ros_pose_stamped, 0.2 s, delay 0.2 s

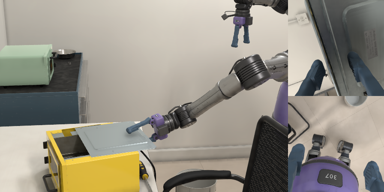R 375 31 1118, 0 0 -100, 0 -100 0, 100. L 386 779 894, 49 84 -24, -12 -21 -97, 40. Camera -615 1931 1538, 61 -73 -31, -77 -63 0
right_pose: {position: {x: 0.3755, y: 0.0306, z: 1.1182}, orientation: {x: -1.000, y: 0.000, z: 0.000, w: 0.000}}
right_gripper: {position: 0.1000}
left_pose: {position: {x: 0.3862, y: 0.7789, z: 0.8940}, orientation: {x: -0.760, y: 0.205, z: -0.161, w: 0.596}}
left_gripper: {position: 0.0404}

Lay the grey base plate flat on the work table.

right_pose: {position: {x: 0.3755, y: 0.0307, z: 1.1180}, orientation: {x: -1.000, y: 0.000, z: 0.000, w: 0.000}}
left_pose: {position: {x: 0.3913, y: 0.7874, z: 0.9033}, orientation: {x: -0.695, y: 0.186, z: -0.183, w: 0.670}}
left_gripper: {position: 0.0199}
